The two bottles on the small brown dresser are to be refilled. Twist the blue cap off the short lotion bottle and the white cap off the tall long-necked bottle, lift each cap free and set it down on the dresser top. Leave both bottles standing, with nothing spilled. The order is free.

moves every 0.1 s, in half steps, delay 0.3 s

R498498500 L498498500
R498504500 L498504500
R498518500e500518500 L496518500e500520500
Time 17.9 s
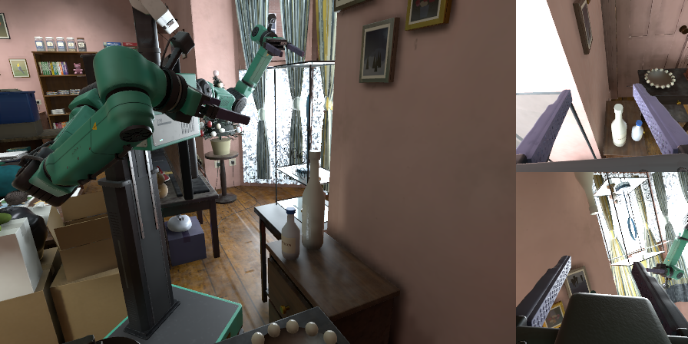C517 R486513403556529578430466563080e399538380 L530476522545538419412502452080e472517580

R498534500e500536500 L496536500e500536500
R498544500e500546500 L498544500e500546500
R498544500e500546500 L498544500e500544500
R496536500e502542498 L498536500e500538502
R496520500e502526498 L498520502e500522502
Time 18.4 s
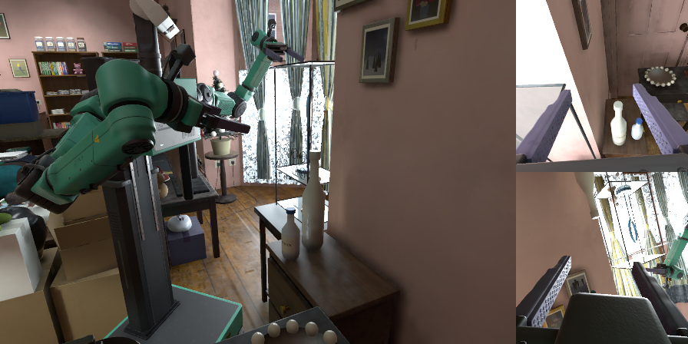C517 R486520403556529578430466563080e399545381 L530483522545538419412502452080e472524580

hold
hold
hold
hold
R515498519505510514476 L485520477510492503484
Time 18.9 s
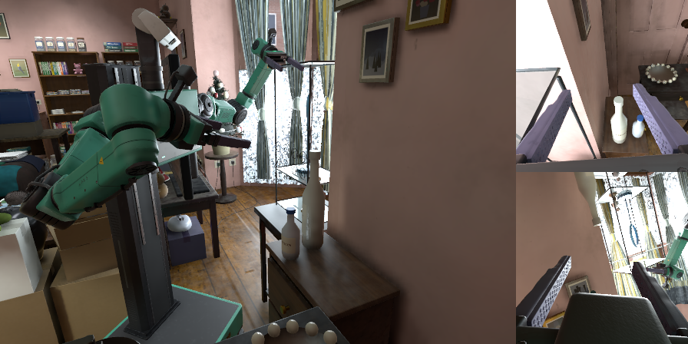C517 R485525403556529578430466563080e399550380 L530488522545538419412502452080e472529580

R534494538512522531500 L471542452521482509500
R547490553519534543500 L460560434529476512500
R556490561523544551500 L455576427531474516500
R562492560523548555500 L466596436523480515500
R563496552523552555500e553450481 L483614453510488507500
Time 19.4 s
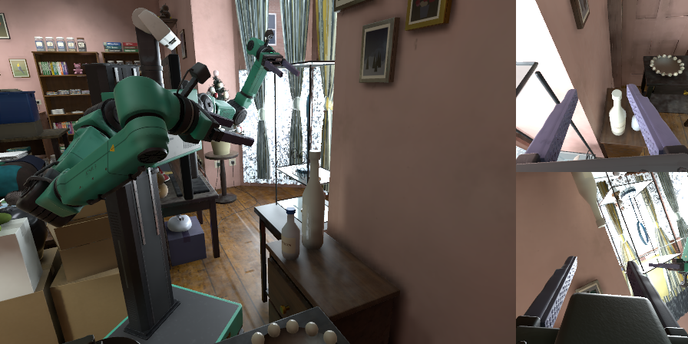C517 R492524410560535572448448568056e400546378 L526496513551551430418504443064e471529581

R565502542521556553500 L502624468500496502500
R562508532517556553500 L513626477492502500500e458624468
R558510525515558551500 L513624481490504499500e432624462
R553512521515562547500 L511624483490504497500e409610459
R551514517518568539500 L511624481492504496500e401586458
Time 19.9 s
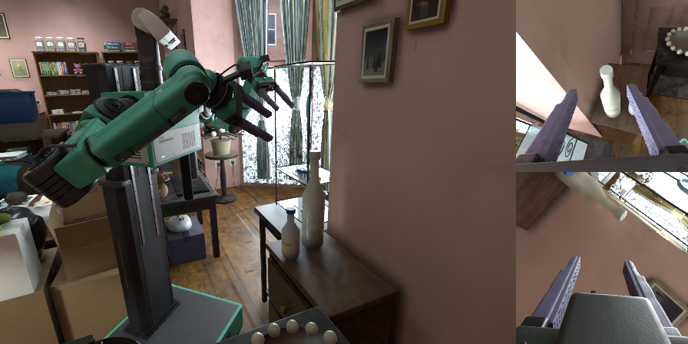C517 R509525423566557550515425565056e415534374 L523527501554559440424504436064e467546577

R551514515520572531500 L515620477490502497500e405562458
R549516513519572523500 L524602466488502493500e429544458
R545516511519572515500 L533578456483502489500
R539514510519568509500 L535550454483500489500
R533512508516560507500 L530526458485500489500
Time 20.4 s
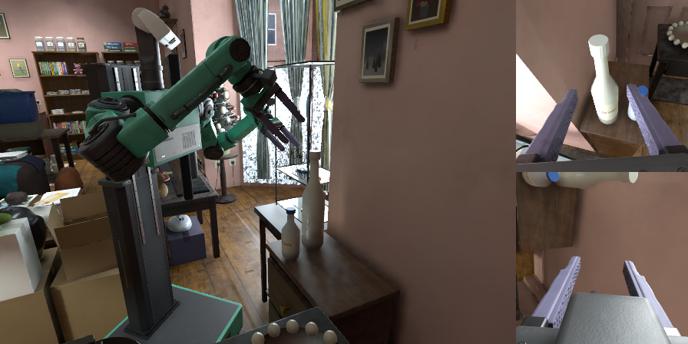C517 R524529428564573521569432524056e436525381 L528559494554550433422501437064e443568565

R524508505512548503500 L517510475
R516506505510536501500
R506502504506520500500
hold
hold
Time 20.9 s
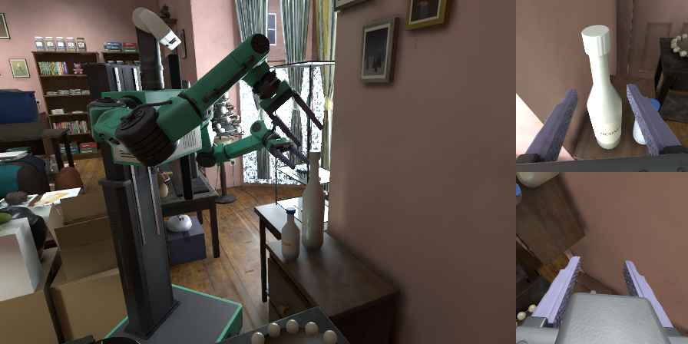C517 R532532430565576499574437477056e446521388 L535567486557539428422500438064e441572558

hold
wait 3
R496498500 L498496500
hold
hold
hold
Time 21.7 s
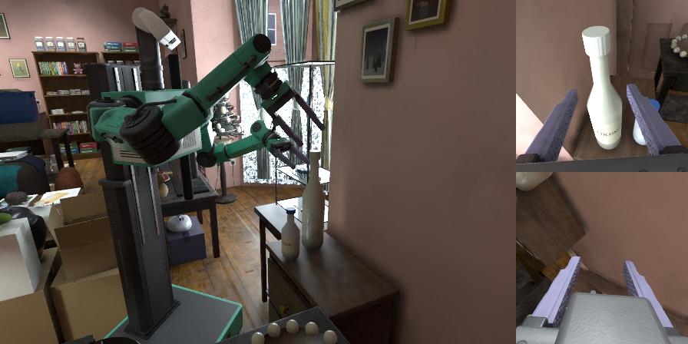C517 R532532430565576498573437475056e447521388 L535567486557539428422500438064e441572559

L509504487
L520510473
L530516462
L532518458
L528518460
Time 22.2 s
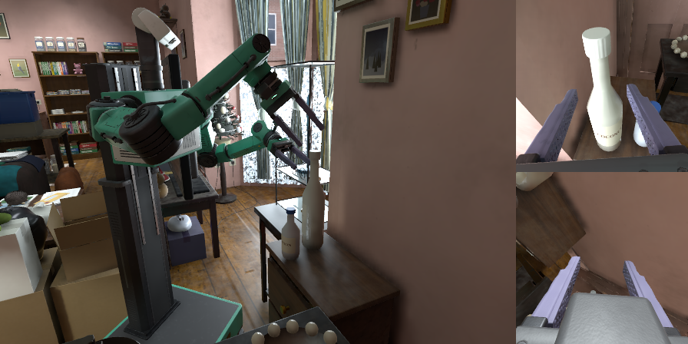C517 R532532430565576498573437475056e447521388 L537567483557539428422500438064e445573557

L524516464
L516512473
L511508481500500500460
L505504490500500500460
L502500496500500498460
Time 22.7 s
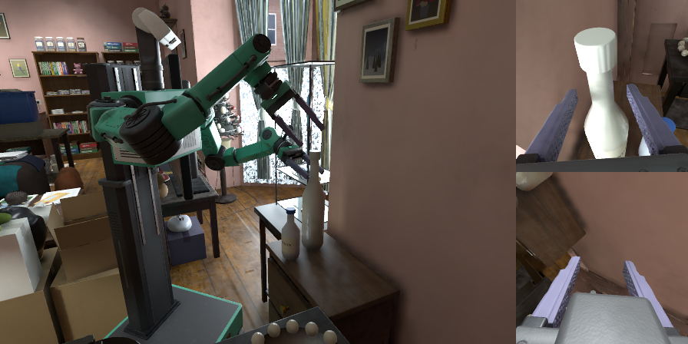C517 R532532430565576498573437475056e447521388 L545572474557539428422500438064e453574552

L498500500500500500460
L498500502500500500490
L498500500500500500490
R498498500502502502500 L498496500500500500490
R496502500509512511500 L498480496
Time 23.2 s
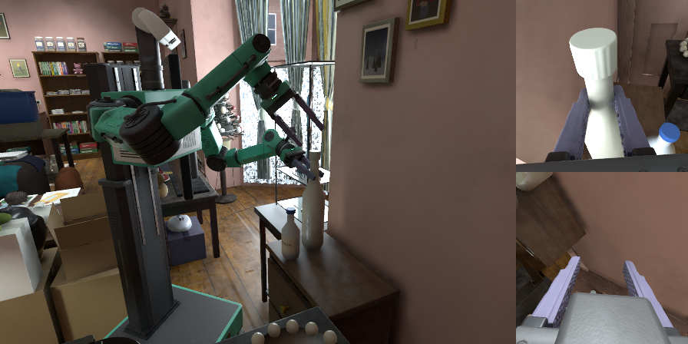C517 R532532430565576498573437475056e447521388 L546573472557539428422500438029e454575551

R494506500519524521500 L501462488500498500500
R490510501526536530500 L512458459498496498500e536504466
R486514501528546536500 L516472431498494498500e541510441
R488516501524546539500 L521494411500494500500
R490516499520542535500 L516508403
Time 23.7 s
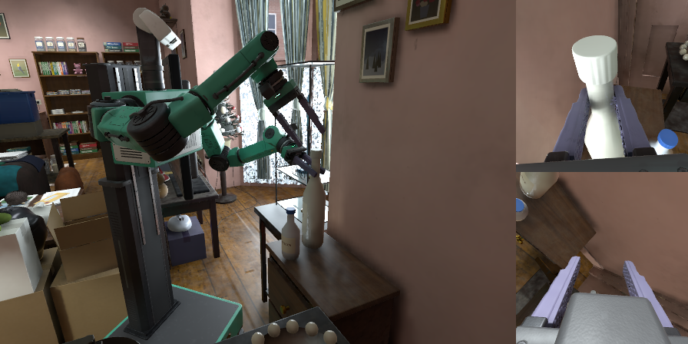C517 R532534430552585498576452456056e451519393 L548568468558539429422500437030e459575548

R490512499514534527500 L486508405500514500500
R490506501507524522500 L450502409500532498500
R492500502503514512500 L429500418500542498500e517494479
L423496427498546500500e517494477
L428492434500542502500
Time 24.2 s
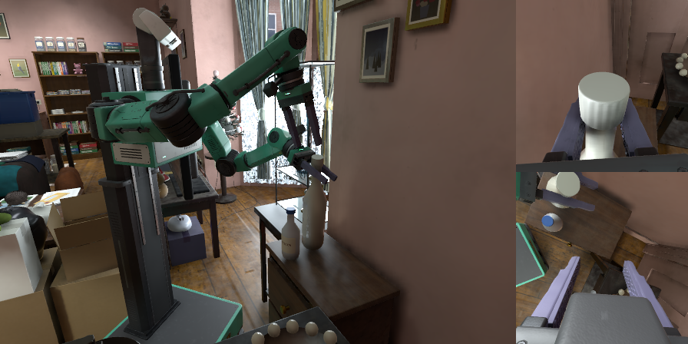C517 R530538430524597499564484425056e458514402 L547568444552539424417501444032e468575534

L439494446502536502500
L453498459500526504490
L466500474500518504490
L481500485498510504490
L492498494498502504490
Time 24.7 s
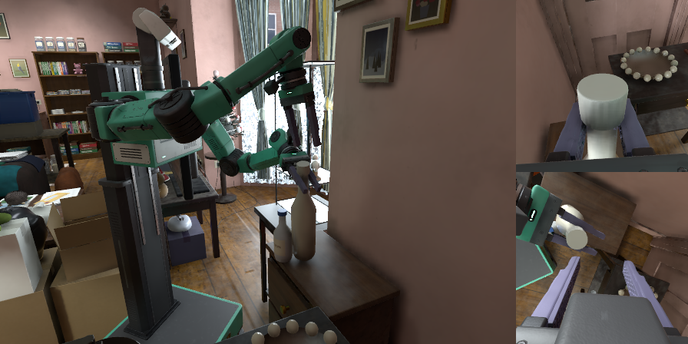C517 R529538430523597499562485423056e458514403 L531568427523539411403502475028e472574529

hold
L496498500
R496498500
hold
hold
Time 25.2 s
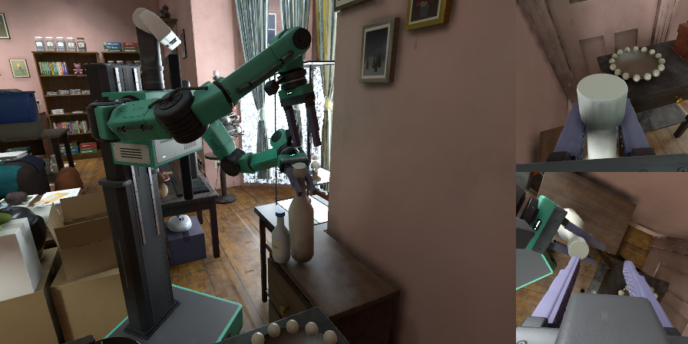C517 R529538430523597499563485424056e458514403 L529568425519540410402502480028e473573528

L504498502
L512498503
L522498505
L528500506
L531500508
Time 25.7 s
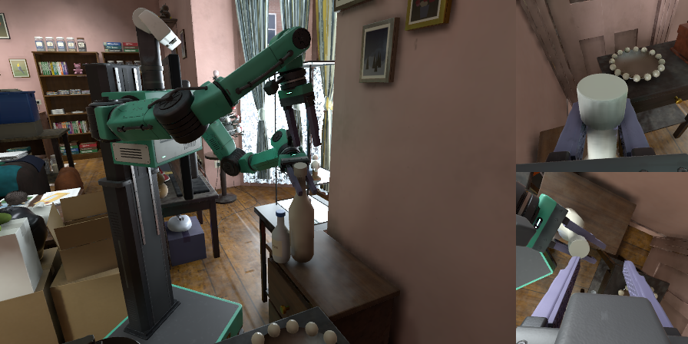C517 R529538430523597499563485424056e458514403 L531568426519539410402501480028e474573528

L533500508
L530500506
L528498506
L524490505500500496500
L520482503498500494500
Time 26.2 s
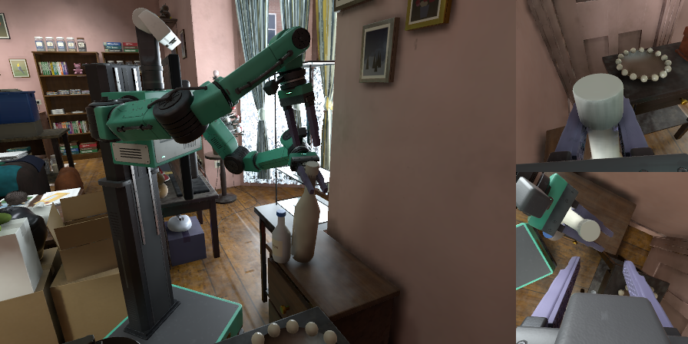C517 R529538430523597499563484424056e458514403 L539568427518539410402498480027e478570526

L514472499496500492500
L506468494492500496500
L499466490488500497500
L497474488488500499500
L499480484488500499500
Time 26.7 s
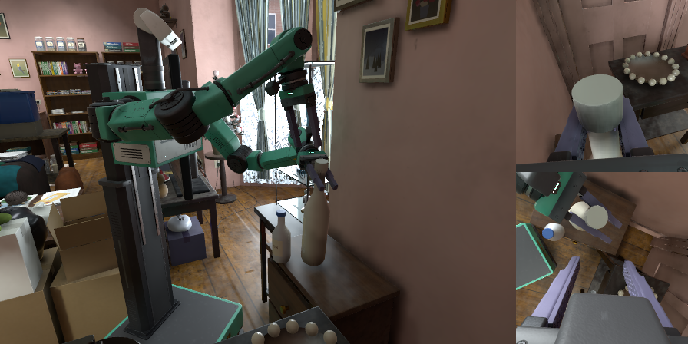C517 R530538430523597499563485424056e458514403 L544564427519533408402500480026e479569524

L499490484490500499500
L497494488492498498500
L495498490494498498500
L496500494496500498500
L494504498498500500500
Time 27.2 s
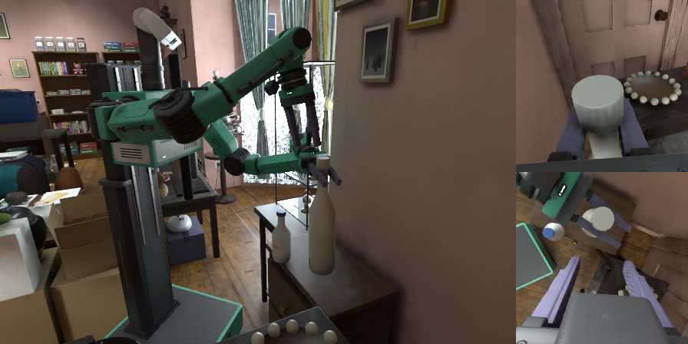C517 R530538430523597499563485424056e458514403 L545561423520520404402500479026e476571520

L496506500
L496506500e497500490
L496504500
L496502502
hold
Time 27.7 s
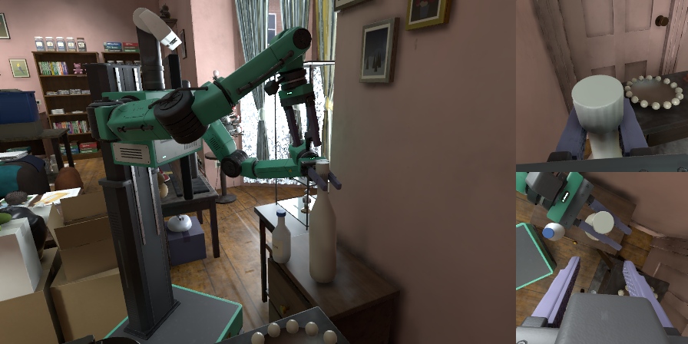C517 R530538430523597499563485424056e458514403 L545564422521517404402500479026e474572518

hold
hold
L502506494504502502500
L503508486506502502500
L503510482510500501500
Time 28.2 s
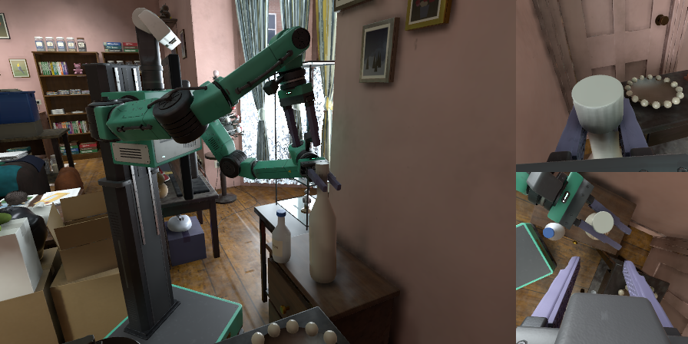C517 R529538430523597499563485424056e458514403 L545564422521517404402500479026e474572518

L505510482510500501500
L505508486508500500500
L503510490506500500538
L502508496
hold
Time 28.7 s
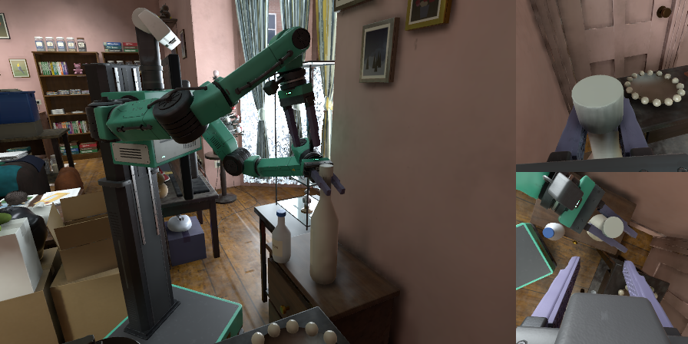C517 R529538430523597499563485424056e458514403 L546565417520524405402499480026e478569516

L500506502500500498500
hold
hold
L496498504
L493506516506500500500
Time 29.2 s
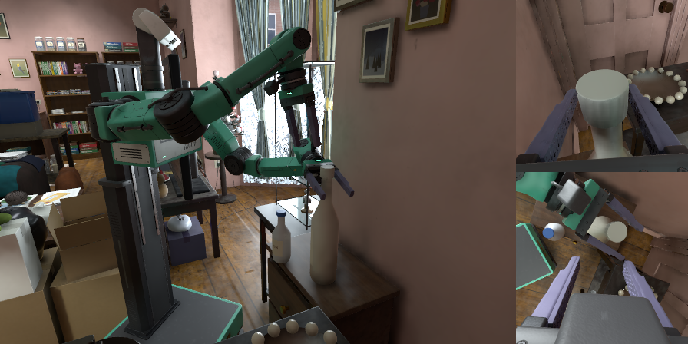C517 R530538430523597499563485424056e458514403 L547567416520525405402500480064e478569515

L492516529512500501500
L490520535514500503500
L490522537514500503500
L492520533512500503500
L493514524510500501460
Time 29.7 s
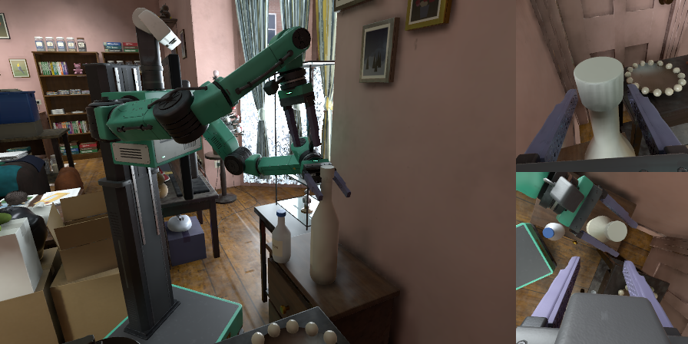C517 R529538430523597499563485424056e458514403 L545570421520532407402500479064e478569520

L495506512506502502460
L496500504502500500460
L498498500500500500466
hold
hold
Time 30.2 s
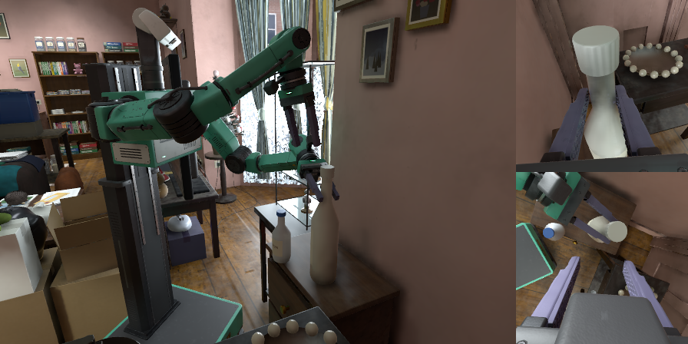C517 R529538430523597499563485424056e458514403 L544573426519539410402500479027e478570524

L500496500
L496482502
L488470503500504500500
L466462500498514498500
L444470499496524496500
L436480500496526498500e496502496
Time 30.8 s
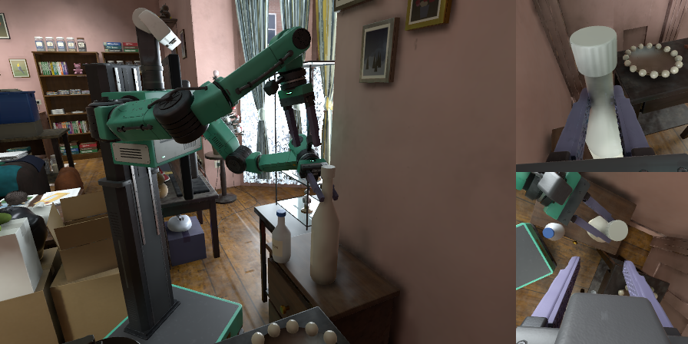C517 R530538430523597499563485424056e458514403 L544572427518540410402500480028e479569525

L442486498498526500500e497502490
L456492495498522500500e501500490
L470496496498516500500e502498494
L484492499
L492492502500502498500
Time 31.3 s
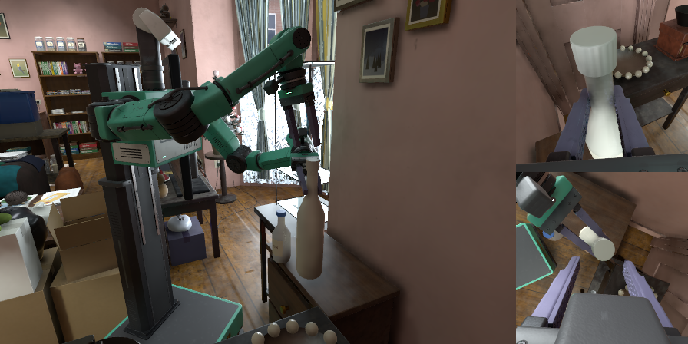C517 R529538430523597499563485424056e458514403 L531568426500540408400500500028e479569524

L496492502
hold
L496494502498500500500
L496494502
hold
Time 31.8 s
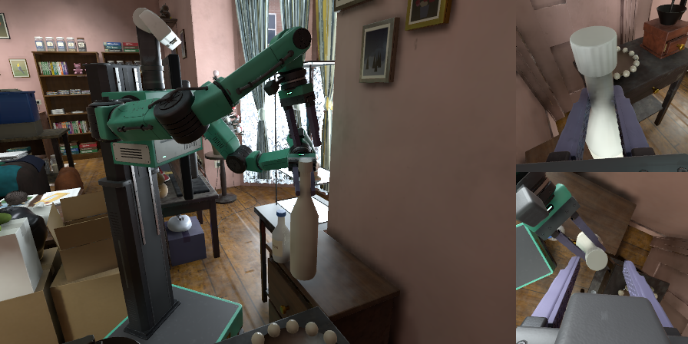C517 R529538430523597499563485424056e458514403 L528568425495540408400500506028e479569524

R494498502
hold
hold
hold
R492518498503514520500
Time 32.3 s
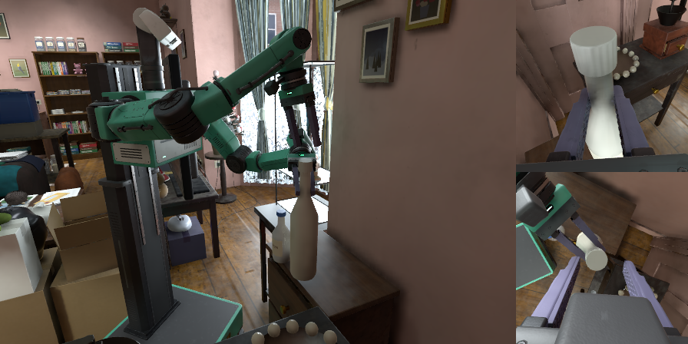C517 R529538430523597499563485424056e458514403 L528568425495539408400500506028e479569524

R488540499506526538500
R490550501504522532500
R492554500501512518500
R492544498
R492530498500502500460
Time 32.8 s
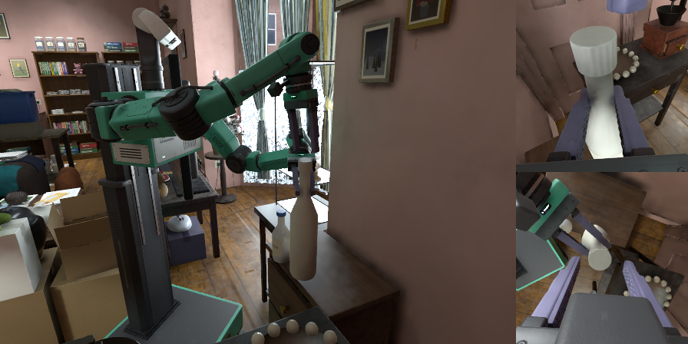C517 R528544430505600500555497416056e462512410 L528568425495539408400500505028e479569524

R494516500500502500460
R496504502500500500460
R496498504500500500466
R496498502500496500500
R496498500500482500500
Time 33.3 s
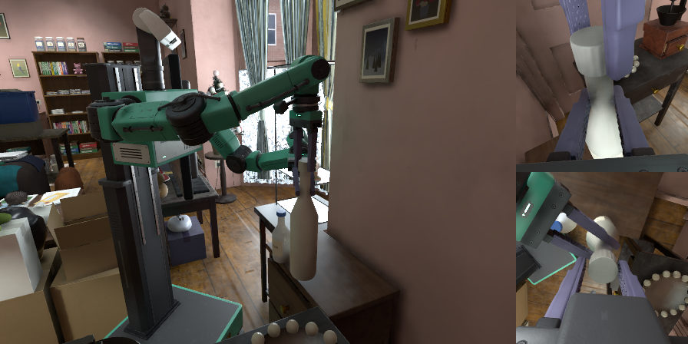C517 R528553429500600500552500414034e462516410 L528568425495539408400500506028e479569524

R494498502500464500500 L496492500
R494498502500440500500
R494498502500420500500
R494498502500402500500
R494498502500388500500
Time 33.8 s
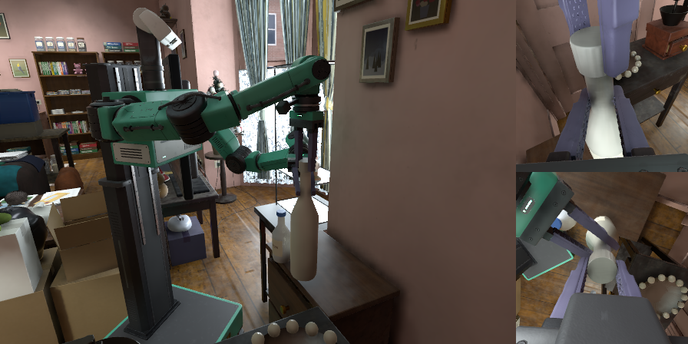C517 R528553429500600500565500424034e462515410 L528568425497539408400500503028e478570525

R494498502500384500500
R494498502502384500500
R494498502502382500500
R494498502502382500500
R494498502500384500500
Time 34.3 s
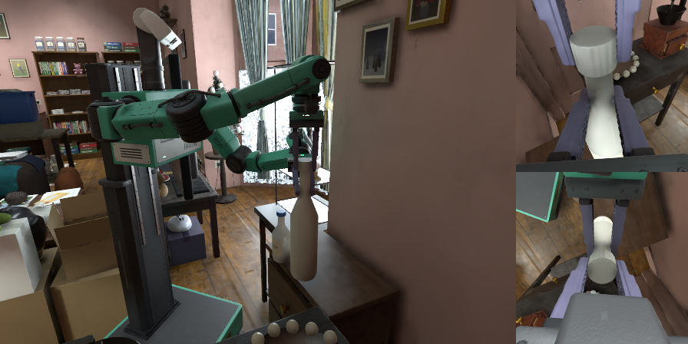C517 R528553429500600499600500510034e462514410 L528568425495539408400501506028e479570525

R494498502502384500500
R494498502502382500500
R492498502502382500500
R492498502500384500500
R492498502500384500500e502504502
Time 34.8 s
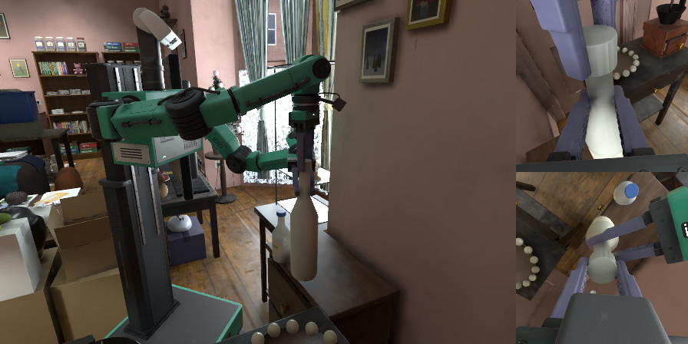C517 R528553429500600499538500593034e461513409 L528568425495540408400501506028e479569524

R494496502500384502500e502504508
R494498500500382502500
R494498500502382502500
R494498500500384502500
R492498500500384500500
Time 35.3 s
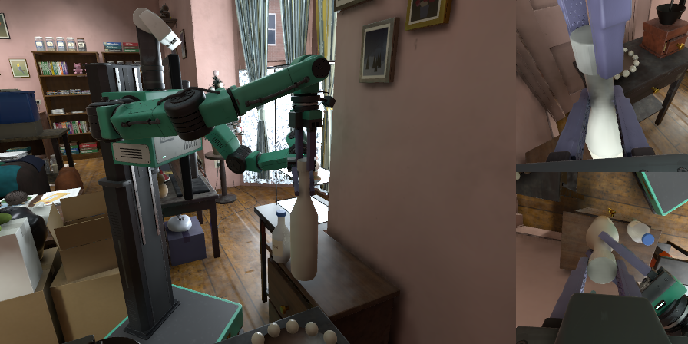C517 R528552430501600499435501576034e461513409 L528568425495540408400501506028e479569524

R492498500500384500500
R494496498500384502500
R494496498500384502500
R494498500500384500500
R494498500498388500500
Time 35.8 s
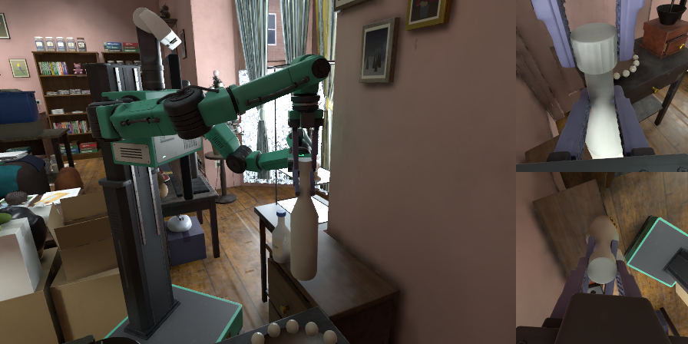C517 R528552430501600500402501478034e461512409 L528568425495540408400500506028e479569524

R496498500498408500500
R496498500500436500513
R496498500500466500500
hold
hold
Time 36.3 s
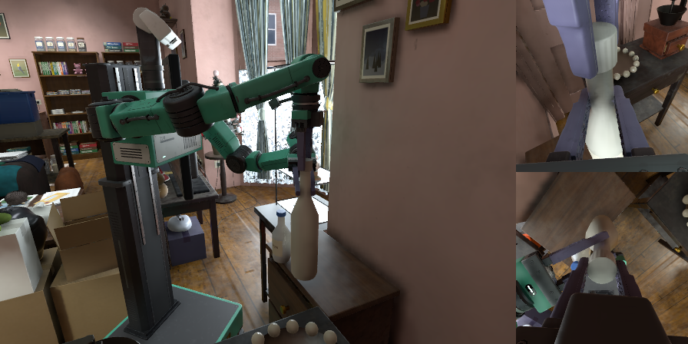C517 R528552430500600500462500407034e461511409 L528568425495539408400500505028e479569524

R496498502498500494500
R500496500493500476500
R500496498485500459500
R498496498485500449500e454512429
R498494500485500445500
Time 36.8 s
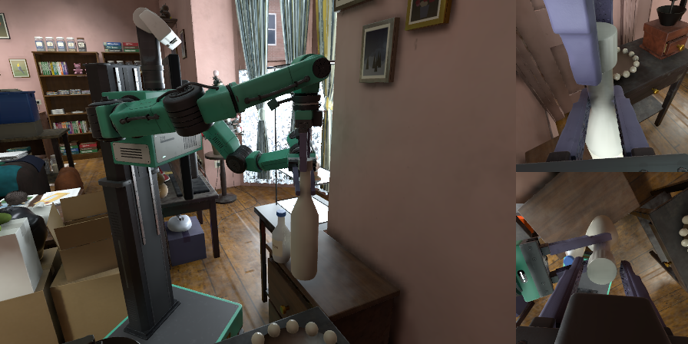C517 R528552430504600499471500404047e459512405 L528568425495539408400500506028e479569524

R500492500482500439500
R500490502480500439460
R496490504488498461460
R496494504497498486460
R498498502500500500466
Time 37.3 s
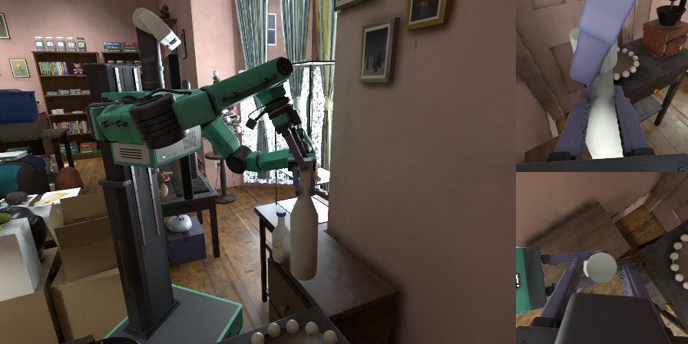C517 R529551429553584484471500404047e446515388 L528568425495539408400500506028e479569524

hold
R496490502
R494484502
hold
R496494502
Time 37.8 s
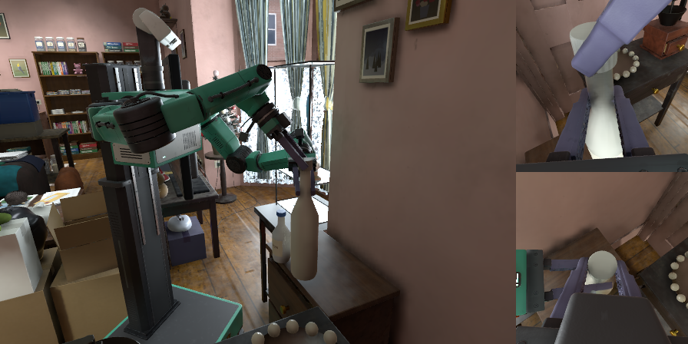C517 R529551429562577482471500404034e445515387 L528568425495539408400500506028e479569524

hold
hold
R496480500
R496462500
R496456502
R498458500 L500494504498498500500
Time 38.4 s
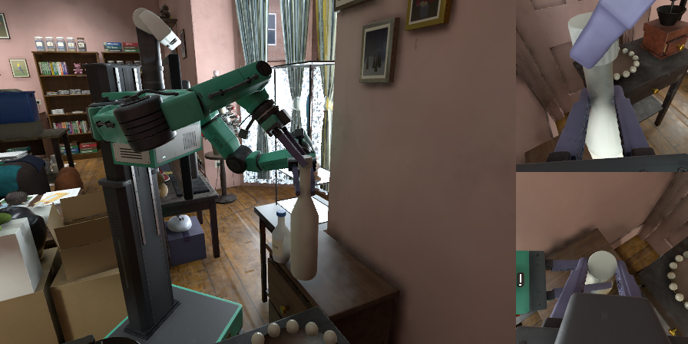C517 R529549429561577482471500404034e445514387 L528568425495539408400500506028e479569524

R505464480500498498500 L512494507498490500500
R513476457500496498500 L531494512500478500500
R520496441500494500500 L551494521500464500500
R522516437500494500500 L568494528500454498500
R521542447500496498500 L576494533500448498500
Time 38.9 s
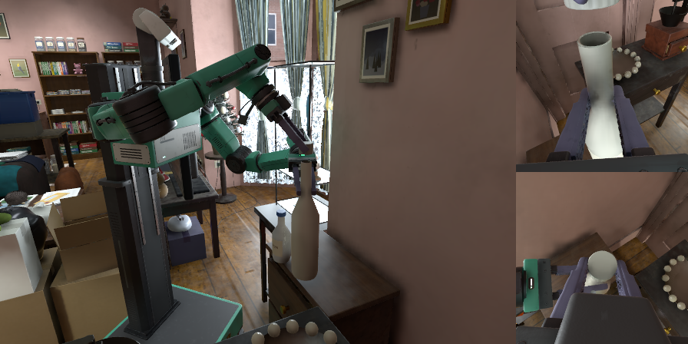C517 R530539426562577482472500404034e444511386 L530568426500539408400500500028e478570525

R519564457 L580492535498444500500e490504503
R514586471 L578490535498446500500e491504491
R509600483 L574490534498448500500
R507608492 L560502528498458500500
R508610498 L541512522498470500500
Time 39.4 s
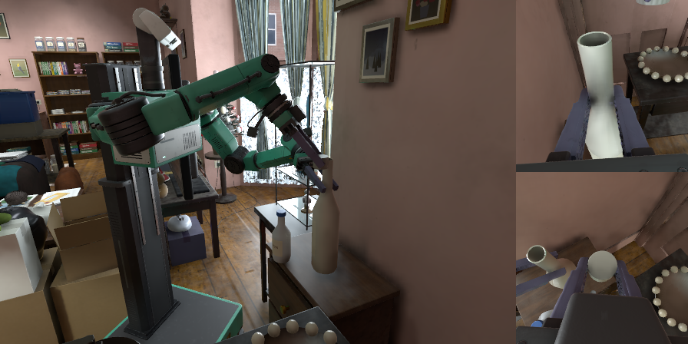C517 R537550412562577485476500403034e439518382 L550568434540539417410501456028e475572528

R504614506 L521522513500482500500
R503614514500502500500 L506518508500492500500
R501614520 L496508504
R501614524500502498500
R501618524500504498500
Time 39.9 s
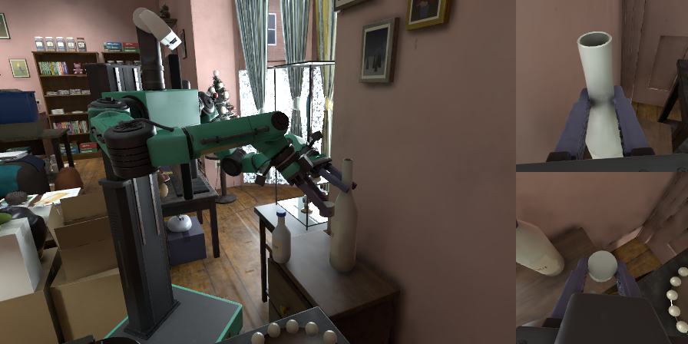C517 R540580410562577484475500403034e440530384 L563572439563538432426501432027e473573526

R501618524
R501614524500502498500
R501608522500502500500
R501594516500502500500
R499576510
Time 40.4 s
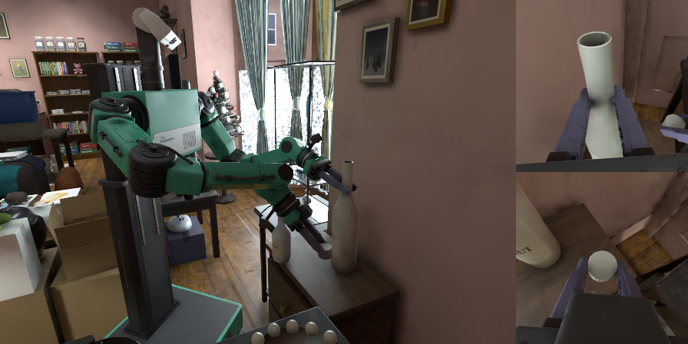C517 R541613416562577483473500404034e445543394 L563573440563538432427501432028e473573526

R498552504
R498534502
R498516500
hold
hold
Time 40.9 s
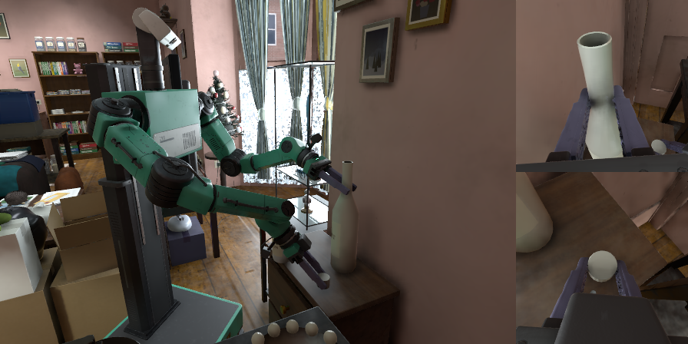C517 R542634418562577482472500404034e448551403 L563573440563538432427501432028e473573526

hold
R500500500500500500500 L498496500500500500500
hold
hold
hold
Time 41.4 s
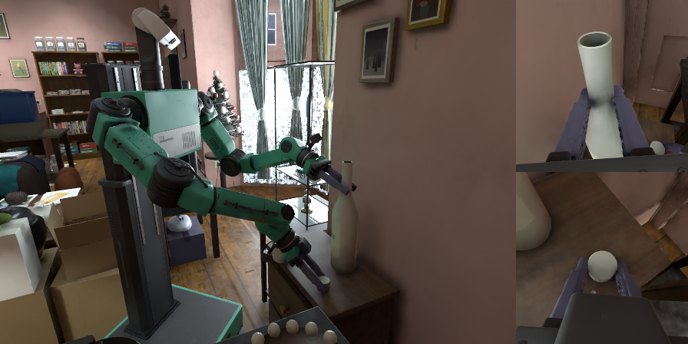C517 R542635419562576482472500404034e448551404 L563573440563538432427501432028e473573526

R498500500500500500522 L498500500500500500540
L498500500500500500540
L498500500500500500540
L498498500500500500540
L498496500500500500519
hold
